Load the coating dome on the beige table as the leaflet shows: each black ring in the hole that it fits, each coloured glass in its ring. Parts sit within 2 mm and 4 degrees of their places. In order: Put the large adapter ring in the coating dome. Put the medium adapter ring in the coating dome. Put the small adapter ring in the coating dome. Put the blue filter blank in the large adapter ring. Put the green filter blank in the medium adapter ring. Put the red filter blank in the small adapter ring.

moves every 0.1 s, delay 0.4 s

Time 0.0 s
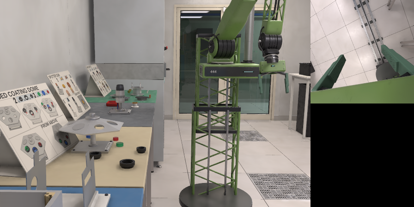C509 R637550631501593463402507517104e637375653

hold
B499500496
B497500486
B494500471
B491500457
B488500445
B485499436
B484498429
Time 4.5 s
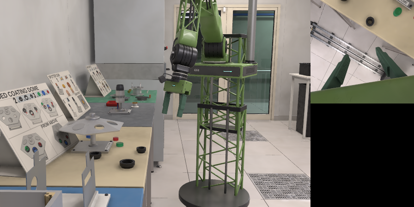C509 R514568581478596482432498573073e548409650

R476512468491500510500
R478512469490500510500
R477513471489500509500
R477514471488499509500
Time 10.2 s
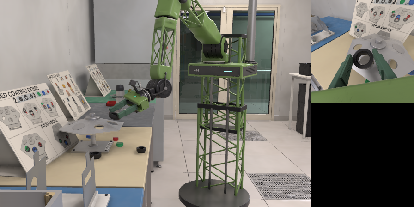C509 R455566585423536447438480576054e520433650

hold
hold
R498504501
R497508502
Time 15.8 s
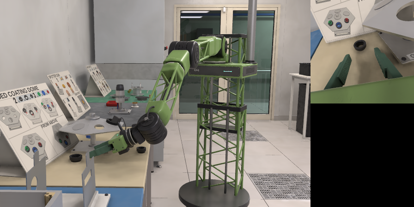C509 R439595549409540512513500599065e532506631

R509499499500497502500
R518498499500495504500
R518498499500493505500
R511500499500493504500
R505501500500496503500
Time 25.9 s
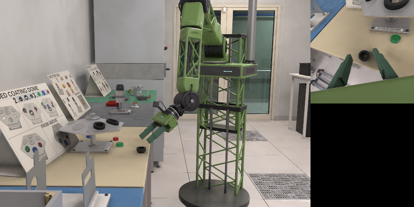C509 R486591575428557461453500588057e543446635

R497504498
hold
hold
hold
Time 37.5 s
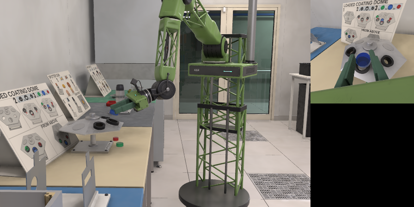C509 R452563589413530462456485589037e524434647

hold
hold
R499504501
R498507501
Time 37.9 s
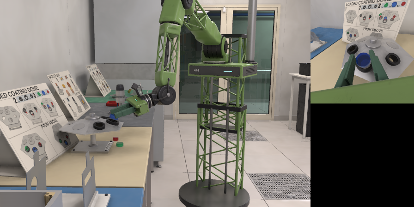C509 R453567586413527460455485588037e524440645

R498508500
R499506500
R499504500
R498504500
hold
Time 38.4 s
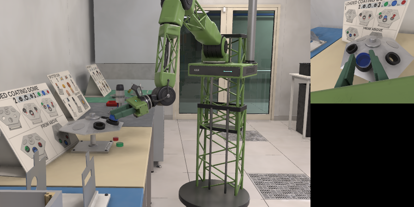C509 R452568587413528460455485588037e524441644

hold
R500501500500500499500
hold
hold
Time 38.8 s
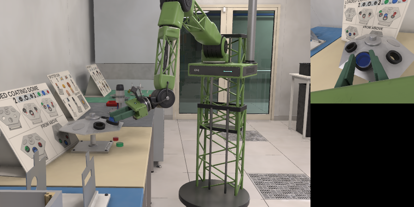C509 R452570586413527460455485588037e523443644

R500500501500500500512
R500499501
hold
hold
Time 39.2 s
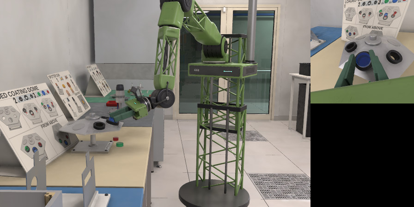C509 R452570586413528460455485588037e523443644

hold
hold
hold
R506493502500500499500
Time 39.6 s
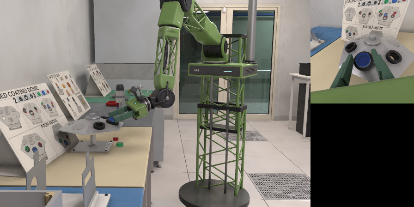C509 R452570587413528460455485588049e523443644

R513487505500501498500
R520491513501502495500
R525503520501504492500
R528514527501506489500
R531522530501506487500
R526530526500505486500
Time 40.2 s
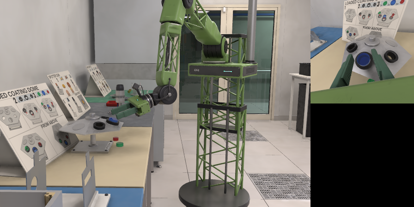C509 R456567588413530461455486588049e525439645

R519536519500504487500
R509540508500503490500
R500538498499502493500
R489525491499501494500
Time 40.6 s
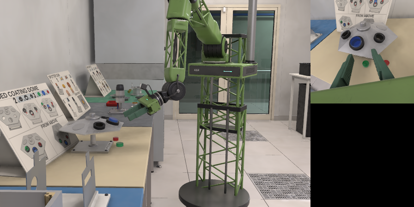C509 R468573599417544467460492591049e531433644

R481510488500500495500
R480504489500499497500
R483506491500499498500
R490505495
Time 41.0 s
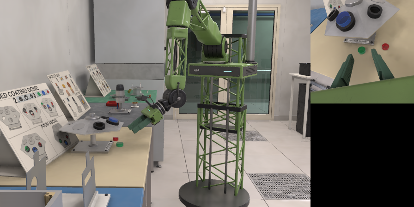C509 R470589602422554470463498593049e530440642

hold
hold
hold
hold
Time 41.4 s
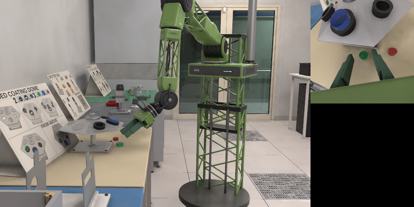C509 R462592597424558469462500593049e524443643

R495507497
R491514495
R489518495
R490516496
R492511497
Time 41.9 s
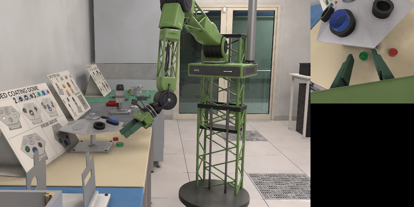C509 R462592597424558469462500593049e523444644

R495508498
R498504499
hold
hold
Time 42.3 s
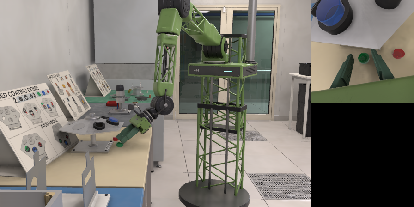C509 R458598595424558469462500593049e520450643

R500500500
R500500500500500500460
R500500500500500500460
R500500500500500500460
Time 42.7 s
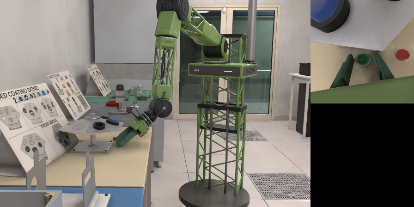C509 R457600595424558469462500593049e519453643

R500500500500500500466
hold
hold
hold
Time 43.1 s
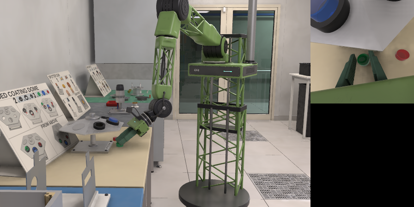C509 R457600595424558469462500593034e519453643

hold
R503494501
R508487503
R517481504500499500500
R524480502
R528476496501498501500
